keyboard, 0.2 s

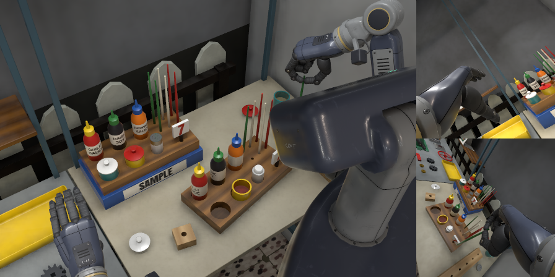R 220 729 823, -10 100 1, -95 -10 29, 0, tips 17 36 106, 19 51 108, 6 44 69, -9 40 61, -20 39 55. L -255 816 506, -35 50 79, 20 87 -46, 96, tips 15 12 123, 21 -106 124, 4 -106 125, -13 -107 122, -28 -104 102. Base. Camera 1070, 0 75 66, 100 0 0

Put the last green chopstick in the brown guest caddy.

R> a36 f5 w3 i1 q8
